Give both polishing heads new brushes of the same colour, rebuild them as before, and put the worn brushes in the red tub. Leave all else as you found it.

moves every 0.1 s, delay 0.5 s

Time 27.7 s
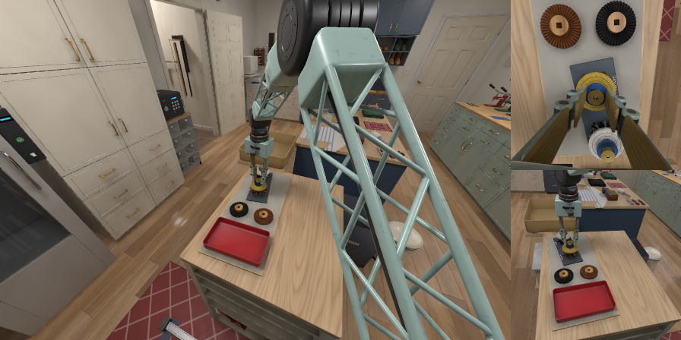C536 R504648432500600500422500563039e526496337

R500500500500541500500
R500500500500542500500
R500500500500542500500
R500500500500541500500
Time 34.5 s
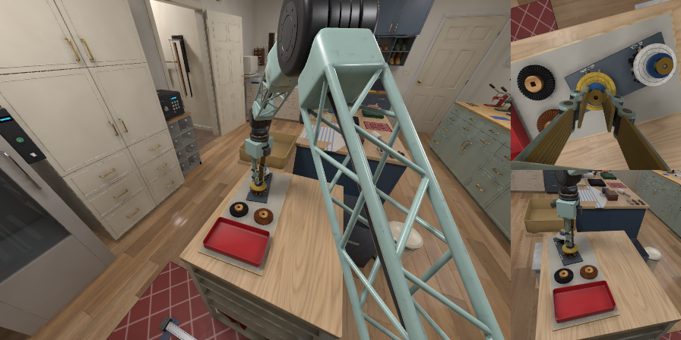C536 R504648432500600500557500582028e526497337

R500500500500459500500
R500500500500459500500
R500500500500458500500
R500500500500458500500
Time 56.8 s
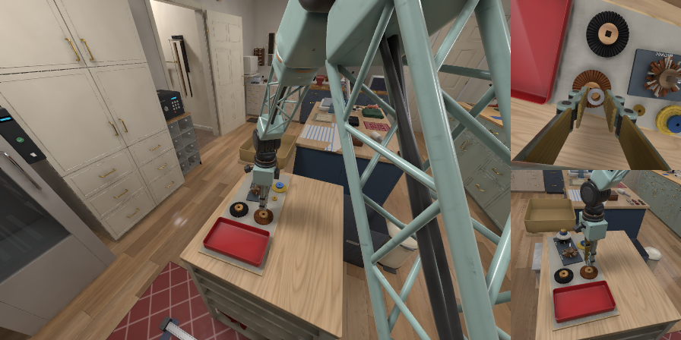C536 R510654389500600502519498598032e528477317

R501522500
R501525500
R500520500
R500511500
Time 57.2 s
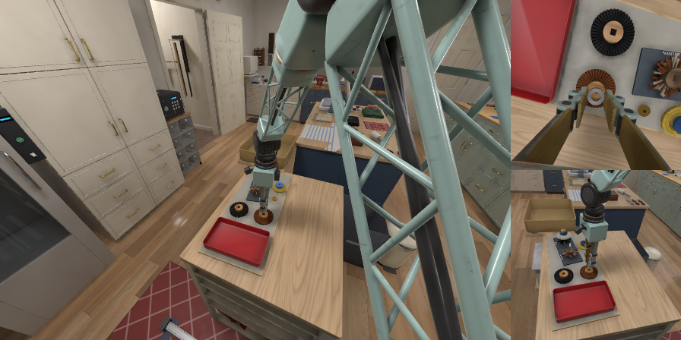C536 R510655389500600500519500598032e528478318

R500505500500500500513
hold
hold
hold
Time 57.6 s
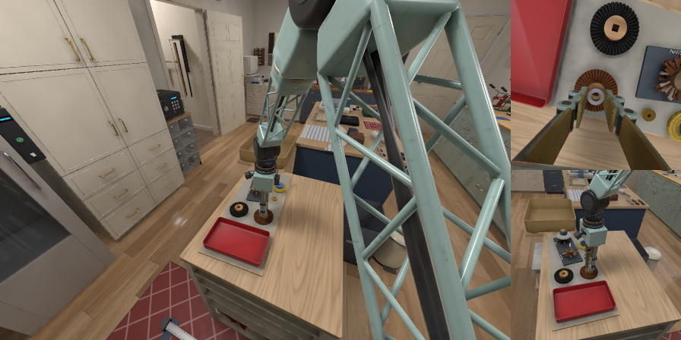C536 R510663389500600500519500598032e527483323

hold
hold
R500493500
R499484502
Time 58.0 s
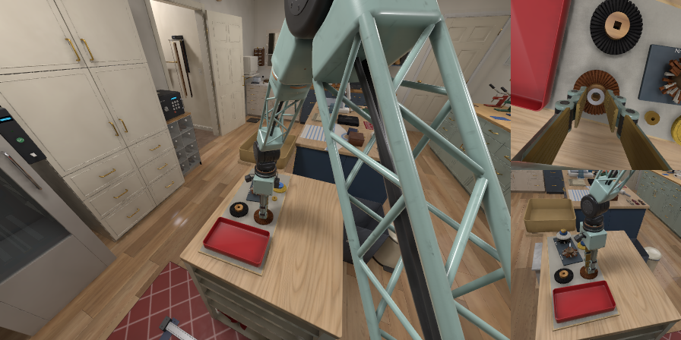C536 R510665389500600500519500598046e526483324

R498474511
R497470522500500500510
R496471535
R494475544
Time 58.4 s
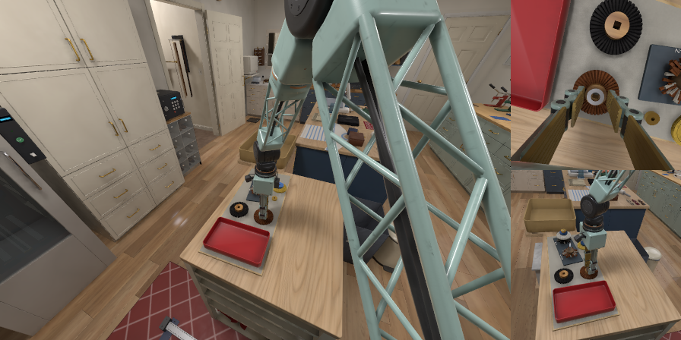C536 R510664389500600500519500598046e527483323

R493479550
R493482551
R494486552
R494490551
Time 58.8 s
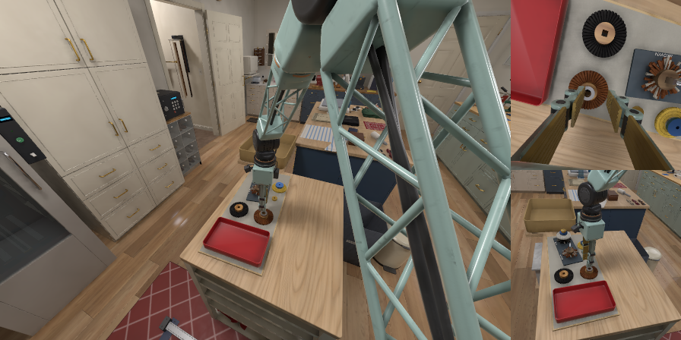C536 R509652398500600500519500598053e528480321

R495494543
R496497530
R498500516
hold
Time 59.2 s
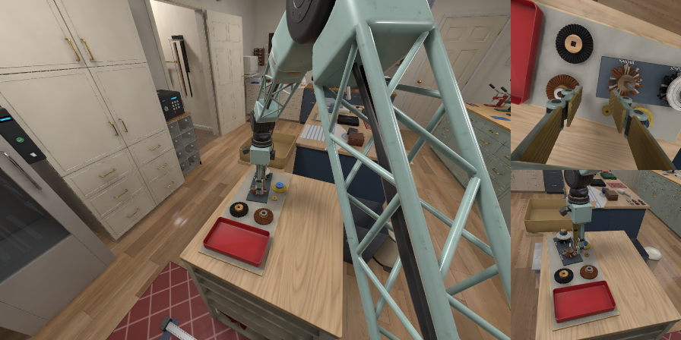C536 R506644416500600499519501598056e527485326

hold
hold
R500512501
R500524501
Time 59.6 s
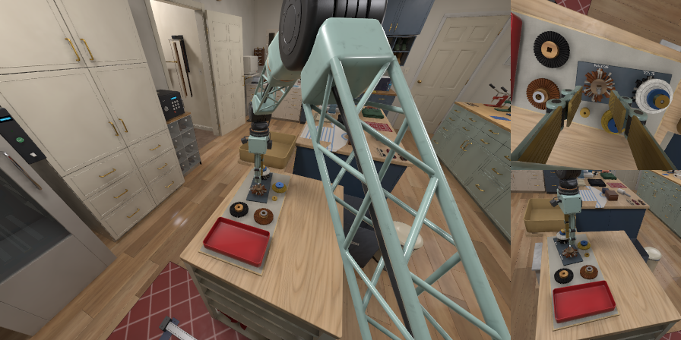C536 R504642432500600498519502598056e526495335

R500536501
R500539500
R500532500
R500522500
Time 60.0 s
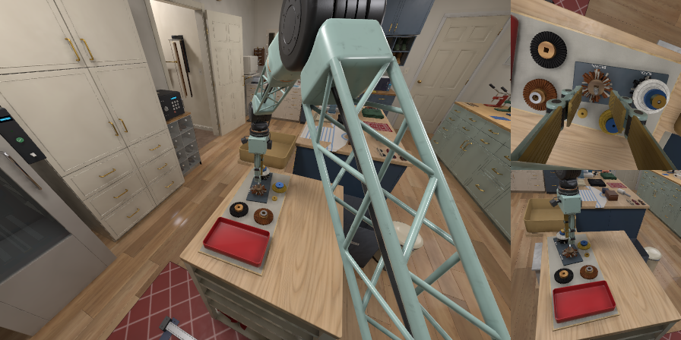C536 R504642432500600500519500598056e526494335

R500510500
R500505500
hold
hold
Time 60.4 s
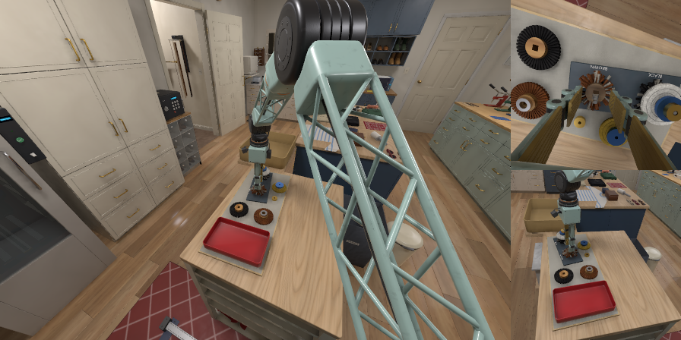C536 R504658432500600499519501598056e525502342

R501500499500500500478
hold
R500500500
hold
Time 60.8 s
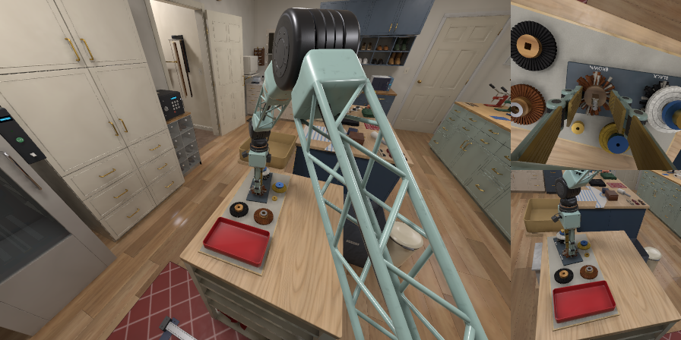C536 R504661433500600500519500598056e525503343

hold
hold
hold
hold
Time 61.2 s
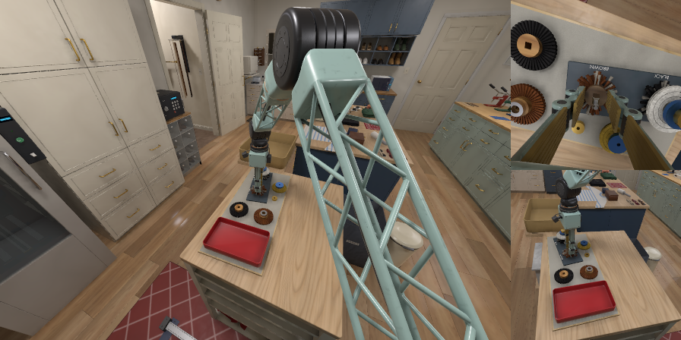C536 R504661432500600500519500598043e525503343

R500488500
R500476500
R500464500
R500462501
R500461500
R500463499
R499471491
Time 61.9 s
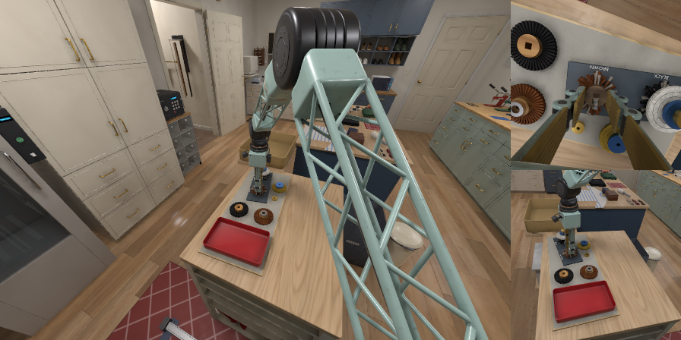C536 R504660432500600500519500598042e525502342

R497481481
R495494468
R494503457
R494510450
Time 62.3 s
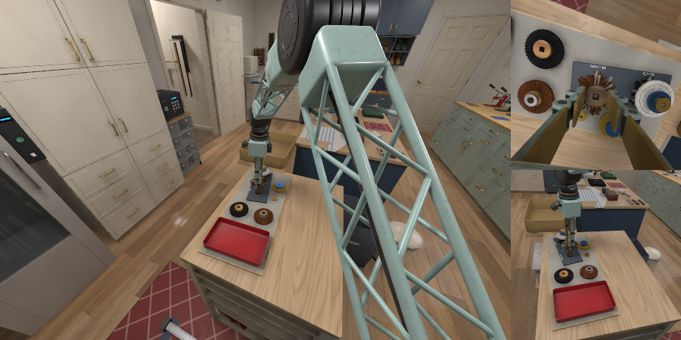C536 R504642432500600500519500598042e527493334

R493511450499500500500
R493511451
R493511450
R494512450
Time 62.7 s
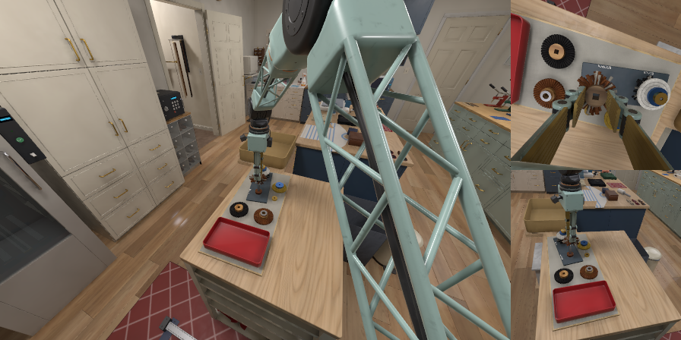C536 R503636422500600501519499598042e526484325

R494512451
R494512451
R493511451
R493512451
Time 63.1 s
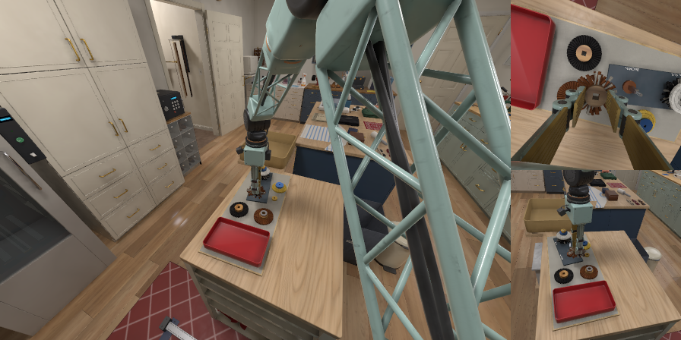C536 R500641404500600502519498598042e525478317

R493512450
R494511451
R494511453
R495509462
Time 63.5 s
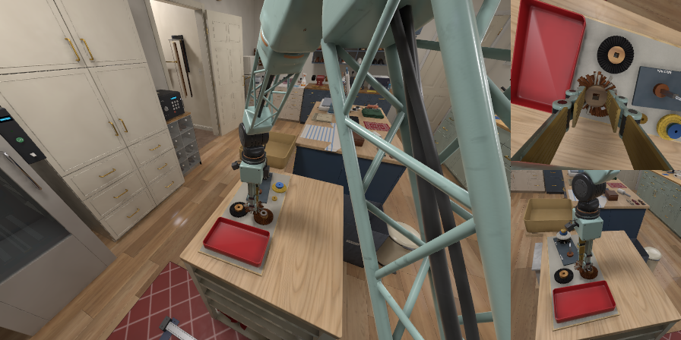C536 R497646380500600502519498598042e522471306

R496506474
R498503488
R500501496
hold
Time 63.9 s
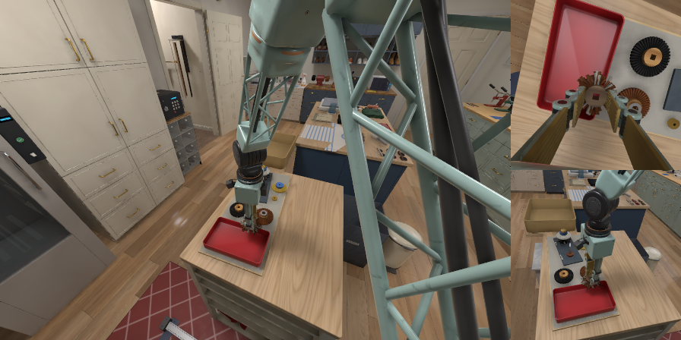C536 R495651359500600502519498598042e519467298

R500500501
hold
hold
R500514500
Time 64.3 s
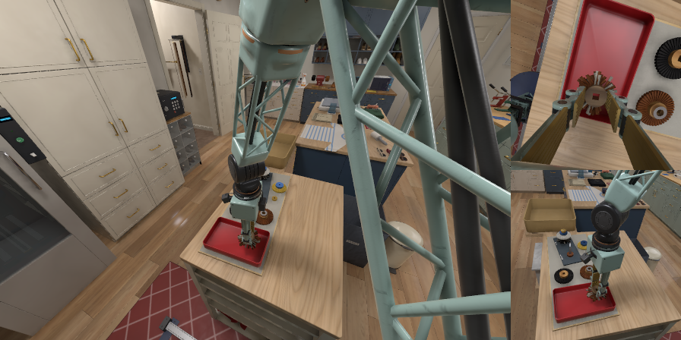C536 R493654349500600501519499598042e517466296

R500527500
R500532501
R500523500
R500514500
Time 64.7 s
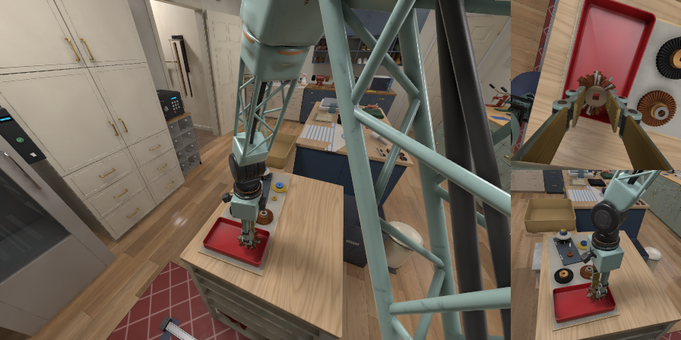C536 R493654349500600500519500598042e518466297

R500506499500500500513
hold
hold
hold
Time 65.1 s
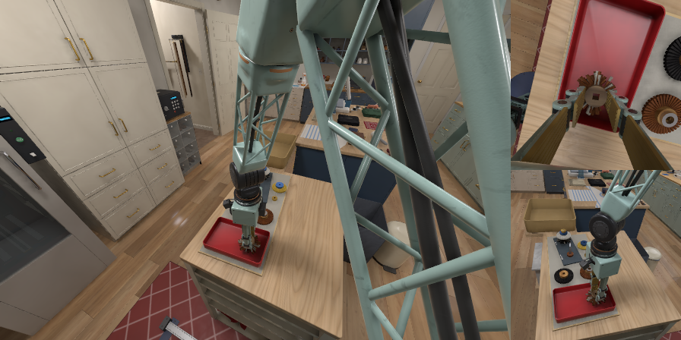C536 R493664349500600499519500598042e514473305

R500500500
hold
hold
hold
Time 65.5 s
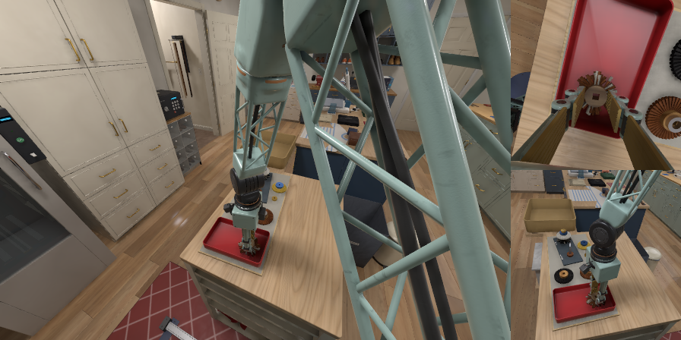C536 R493667349500600500519500598055e513474306

R500491501
R501482504
R506480515500502500500
R512485527500503500500
R516492537500504500500
R518496542500504500500
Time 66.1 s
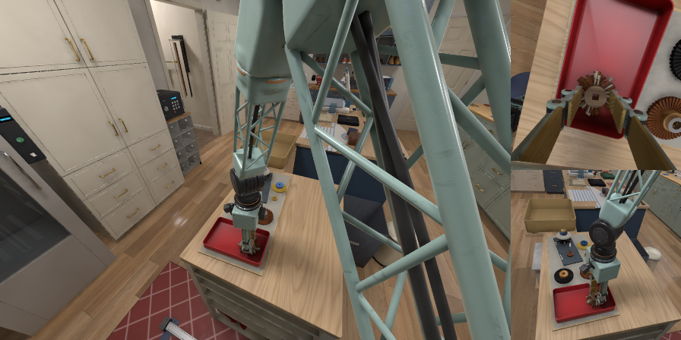C536 R493666349500600500519500598055e513473306

R519500546500504500500
R519501546501505500500
R518500544502505499500
R518501541502504499500
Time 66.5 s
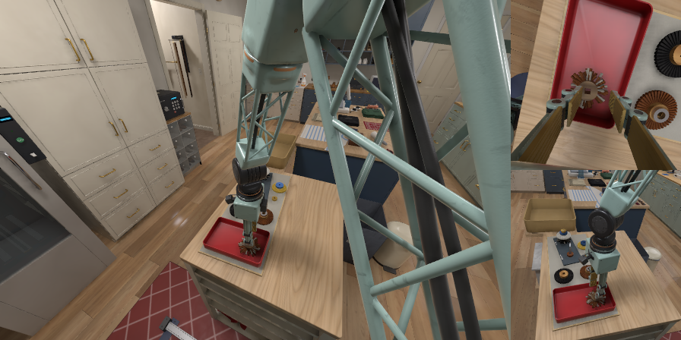C536 R497659357500600500522500598055e519471305

R515501534502503499500
R510500523502502499500
R504500511
hold
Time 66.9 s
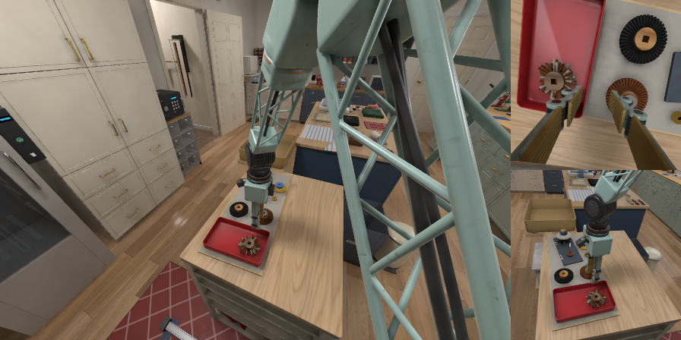C536 R504658376499600499529502596055e525477315

R500500499
hold
R500502500500501500500
R500510500
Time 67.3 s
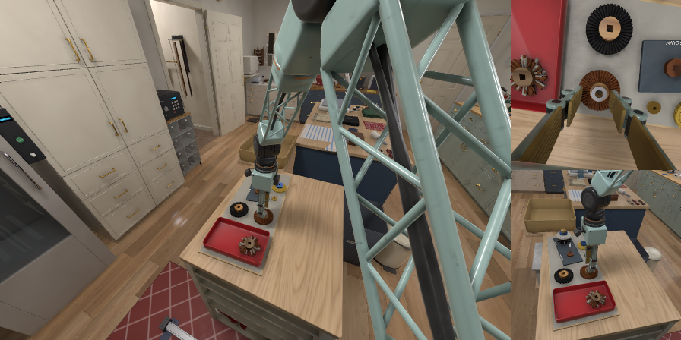C536 R510658389499600499533501595055e528480320

R500519501500500500500
R500521500
R500516500
R500509500
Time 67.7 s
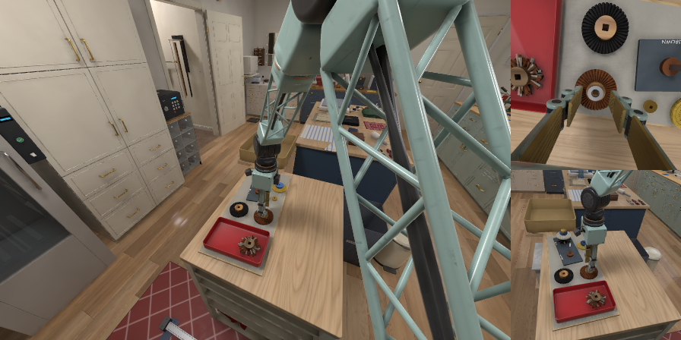C536 R510659389500600500532500595055e527480320

R499505500
hold
hold
hold
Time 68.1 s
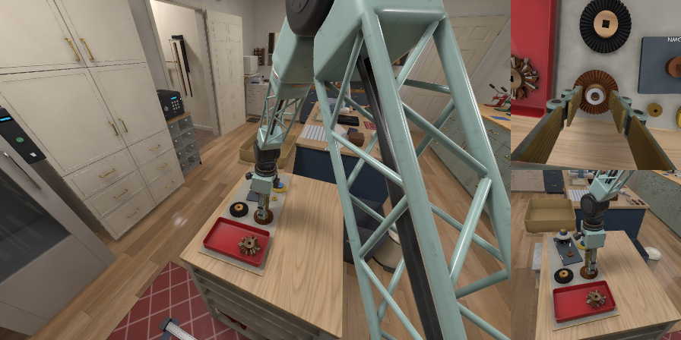C536 R510666389500600499533501594055e526484325

R501500500500500500478
hold
R500500500
hold
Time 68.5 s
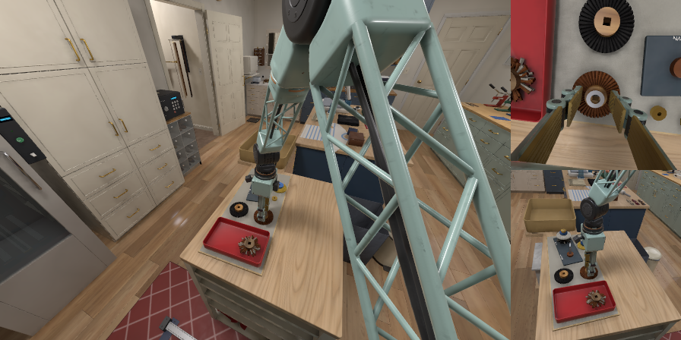C536 R510667389500600500533500594055e526485325

hold
hold
hold
hold
R500494500
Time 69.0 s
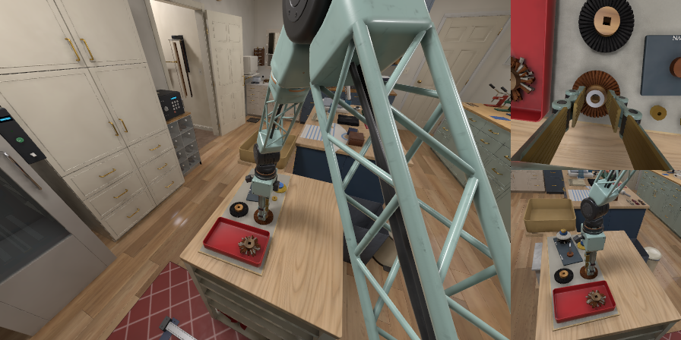C536 R510668389500600500533500594042e526485325

R500488501
R499477507
R498470516500499500500
R497466526499497500500
R496469534500497500500
R495471538500497500500
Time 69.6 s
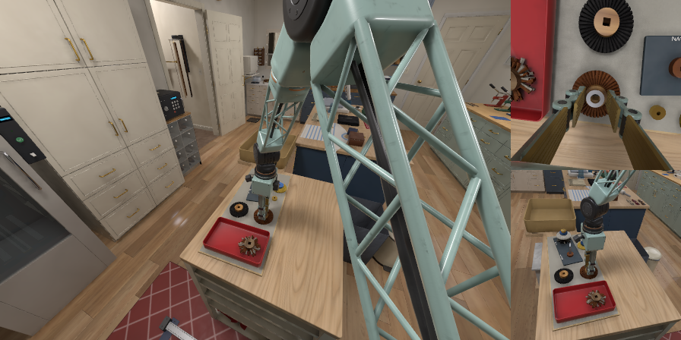C536 R510666389500600500533500594042e526484325

R494472539501496500500
R494476541501496500500
R495480543501496500500
R495488546501496500500
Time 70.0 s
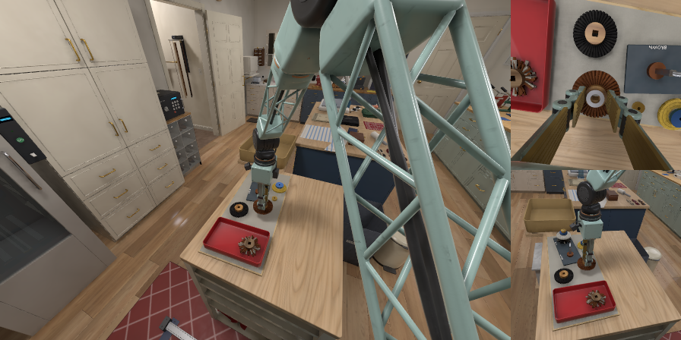C536 R509652399500600499530501595042e528481321

R494494545502496500500
R495500537502497500500
R497501525502498501500
R499501514
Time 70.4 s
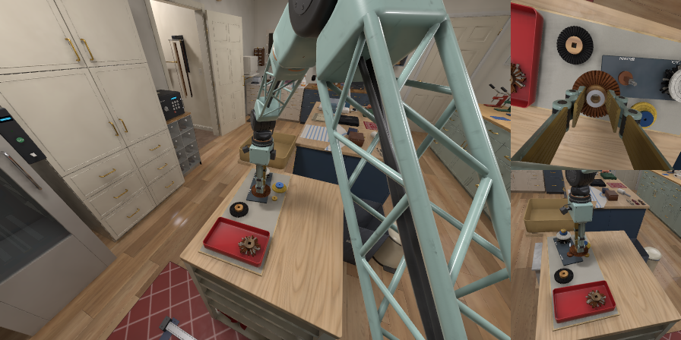C536 R506641416500600499525501597042e528485326

R500501505502499500500
R500500500
hold
hold
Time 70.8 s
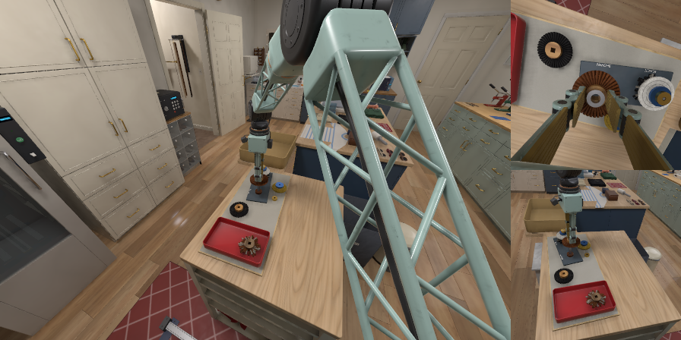C536 R504639430501600498521502598042e527492333

R500502500
R501503500
R501505500
R500505500
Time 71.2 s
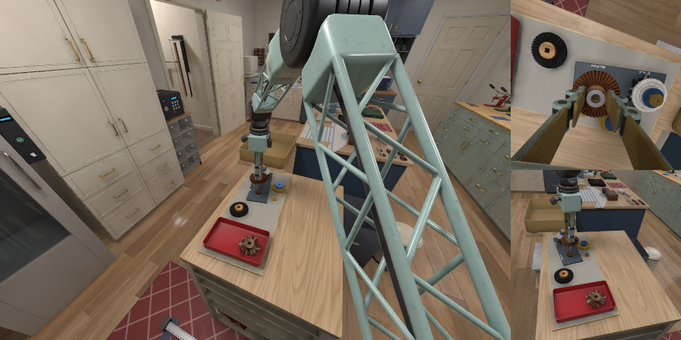C536 R504640432500600500519500598042e526493334

R500505500
R500505500
R500506500
R500506500
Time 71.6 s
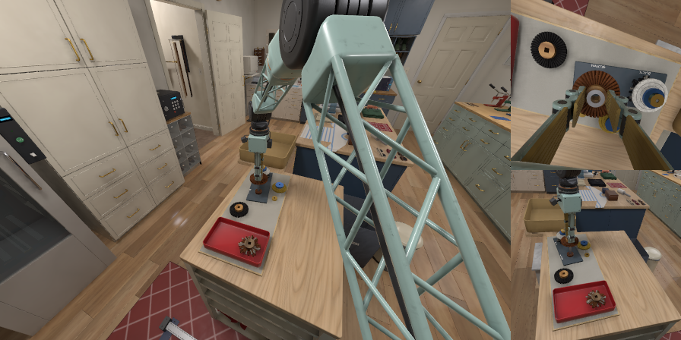C536 R504641432500600500519500598042e526494335

R500506500
R500505500
R500506500
R500506500
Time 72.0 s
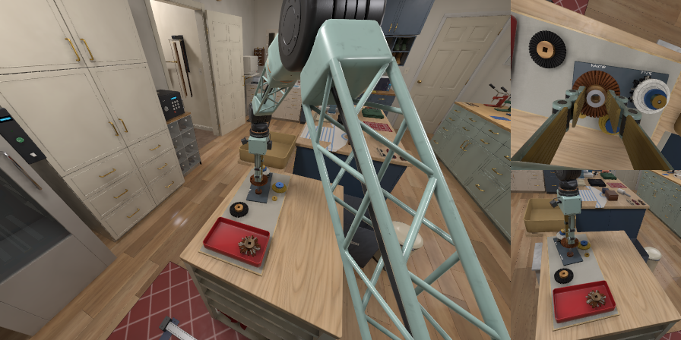C536 R504643432500600500519500598042e526495336

R500506500
R500506500
R500505500
R500505500
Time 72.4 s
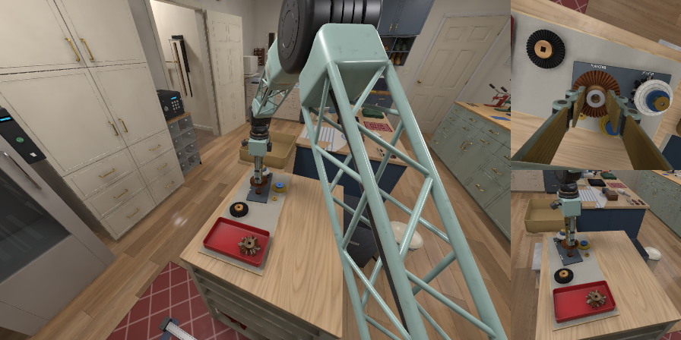C536 R504645432500600500519500598042e526495336

R500505500
R500506500
R500505500
R500505500
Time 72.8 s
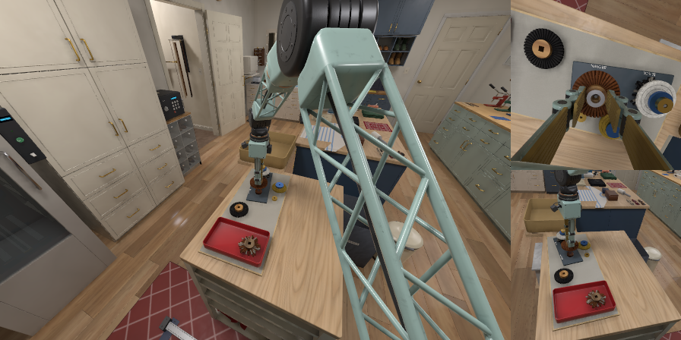C536 R504648432500600500519500598042e526497337

R500505500
R500506500
R500505500
R500506500
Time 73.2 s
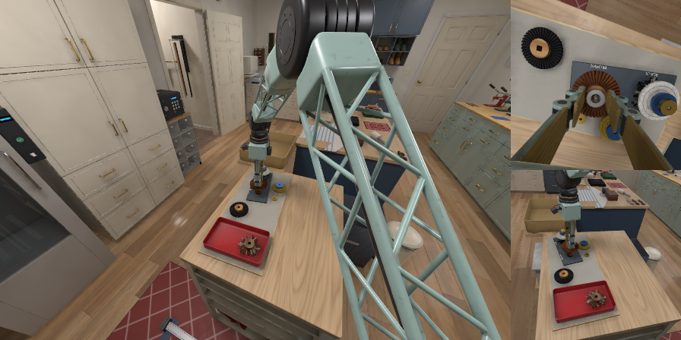C536 R504651432500600500519500598042e526498338

R500506500
R500506500
R500505500
R500506500
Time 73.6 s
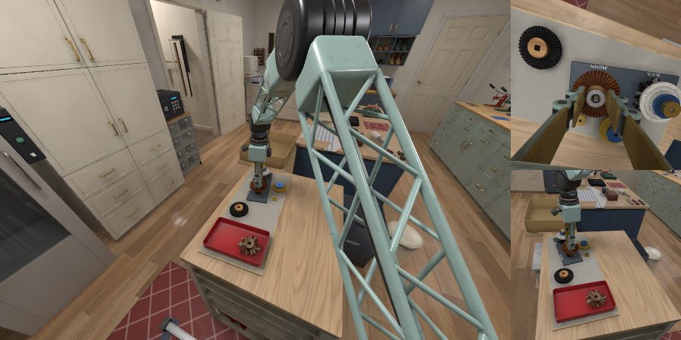C536 R504653432500600500519500598042e525499339

R500506500
R500506500
R500505500
R500505500
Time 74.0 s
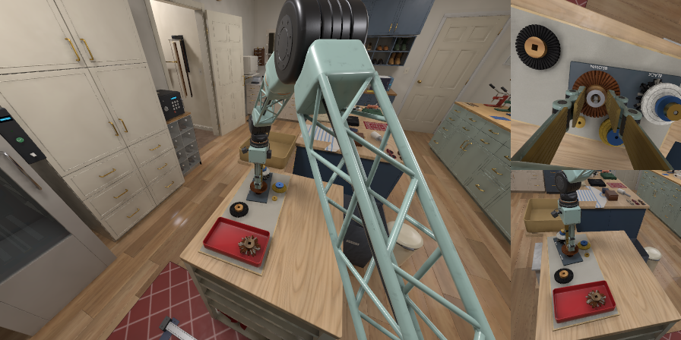C536 R504656432500600500519500598042e525500340

R500505500
R500506500
R500506500
R500505500
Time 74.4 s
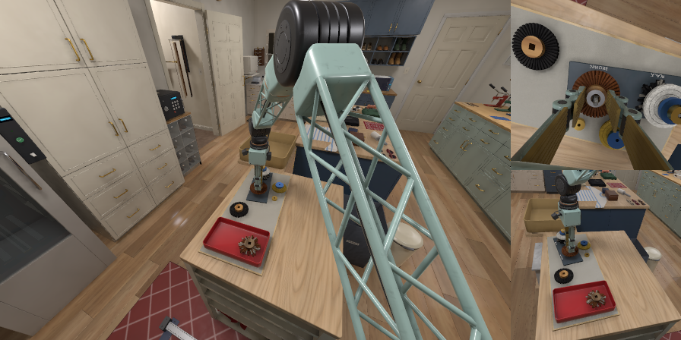C536 R504658432500600500519500598042e525501341

R500503500
hold
hold
R500501500500500500513
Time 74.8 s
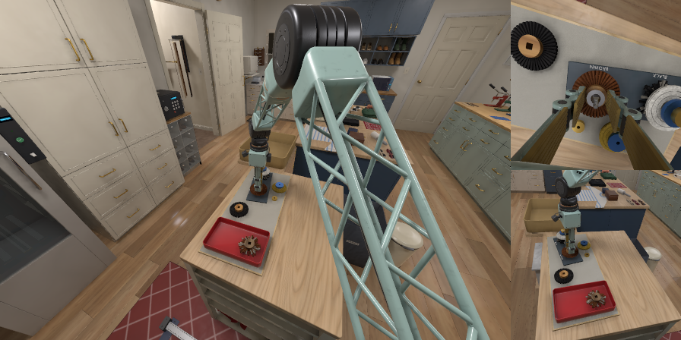C536 R504661432500600500519500598042e525503342

hold
hold
hold
hold
hold
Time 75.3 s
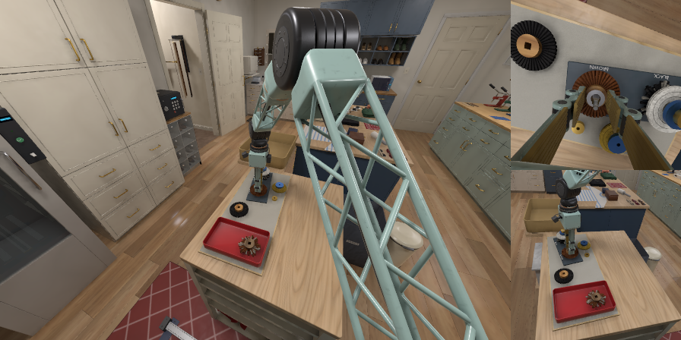C536 R504662432500600500519500598042e525503343

R500490500
R500480500
R500471499
R500469500
R500468500
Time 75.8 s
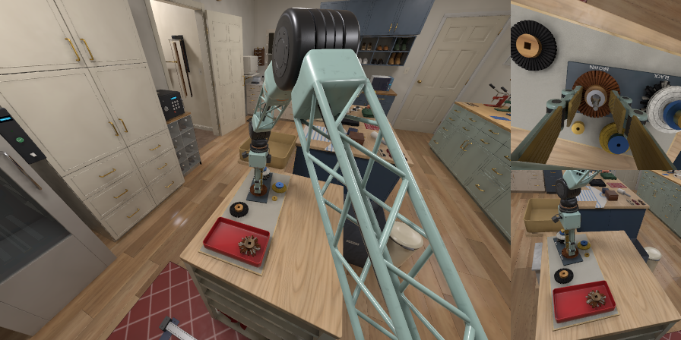C536 R504662432500600500519500598055e525503343

R502469501
R508475503
R517484506500500500540
R529496511499500500540
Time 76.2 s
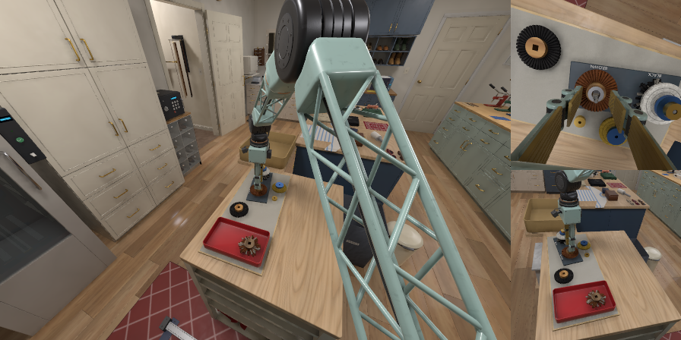C536 R504651432500600500519499598055e526498338

R539506514499500500540
R544515517500500500540
R544518515500500500529
R539521514
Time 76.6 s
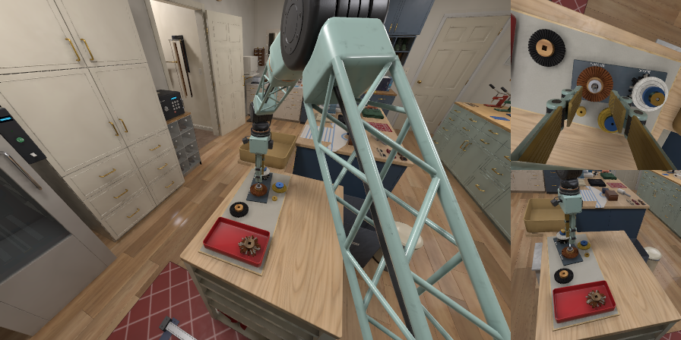C536 R508640433500600501519499598055e528493335

R533524513
R522524508
R512525504
R505524502
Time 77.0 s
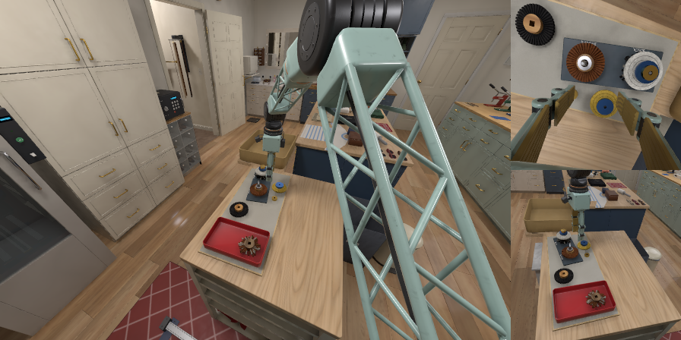C536 R525645440500600499519501598100e538498341

R503522501
R502513501
hold
R500499500501500500500
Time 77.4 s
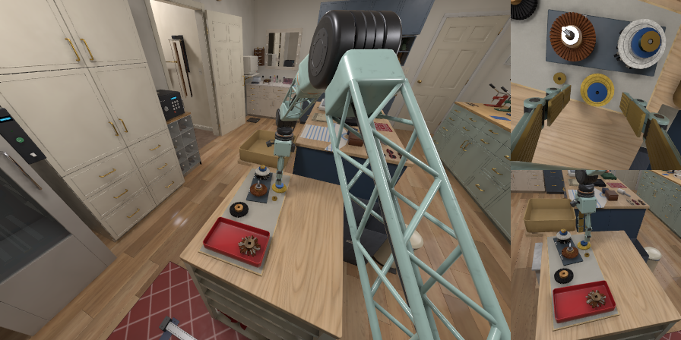C536 R535654444499600499519501598100e543503346

hold
R500502500
R500512500
R500523500
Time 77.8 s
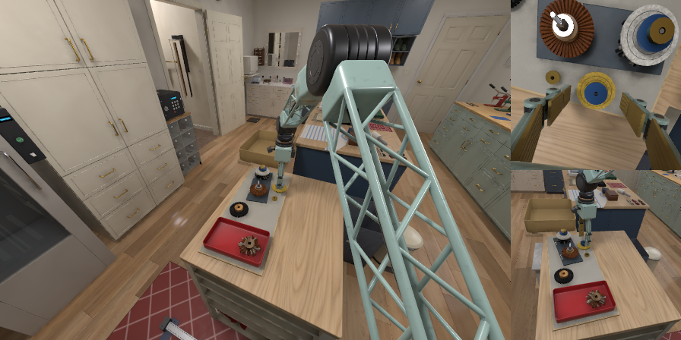C536 R536661444500600499519500598100e543507349

R500526500
R500520500
R500510500
R500505500
